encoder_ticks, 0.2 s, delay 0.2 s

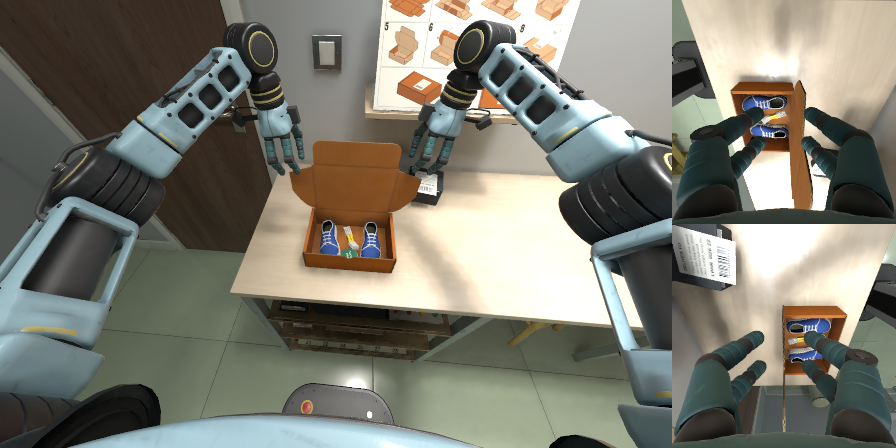R joints 96 20 -76 48 92 -101 -150, 612 -157 261, 0 17 -99, -100 0 0, 40, tips 19 -28 132, 19 28 131, -19 28 131, -19 -29 131. L joints 88 26 -63 65 83 -106 -142, 583 154 260, 1 -15 -99, 100 0 1, 41, tips 18 29 131, 19 -29 131, -19 -28 131, -19 28 131. Torso joints 679. Base. Camera 134 6 575, 64 6 -77, 9 -100 0
3140,2280,1184,2598,3096,899,337,40,19,-28,132,19,28,131,-19,28,131,-19,-29,131,3049,2341,1327,2784,2998,838,436,41,18,29,131,19,-29,131,-19,-28,131,-19,28,131,679,0,0,2048

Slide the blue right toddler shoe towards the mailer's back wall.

3140,2277,1184,2593,3096,899,335,40,19,-28,132,19,29,131,-19,29,131,-19,-29,131,2972,2422,1260,3124,3018,879,677,41,19,29,131,19,-29,131,-19,-29,131,-19,28,131,678,0,0,2048
